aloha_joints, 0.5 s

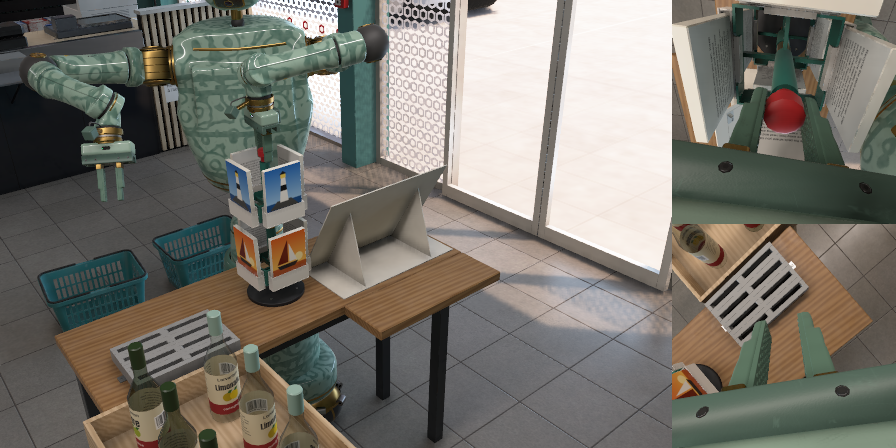R joints 111 62 -111 111 -129 76 33, 520 -313 1145, 48 -1 -88, 0 -100 1, 26. L joints 112 20 -101 107 -104 98 -13, 382 41 1164, -1 1 -100, -92 -38 1, 31. Torso joints 440. Base. Camera 1973 29 1772, -88 10 -46, 13 99 -3
[1.946, 0.344, -1.764, 1.870, -1.808, 1.702, -0.227, 0.28, 1.937, 1.079, -1.934, 1.942, -2.243, 1.327, 0.571, 0.23, 0.440, 0.000, 0.000, 0.000]

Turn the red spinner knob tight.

[2.003, 0.324, -1.824, 1.877, -1.754, 1.633, -1.319, 0.22, 1.938, 1.082, -1.934, 1.944, -2.243, 1.327, 0.570, 0.23, 0.440, 0.000, 0.000, -0.001]
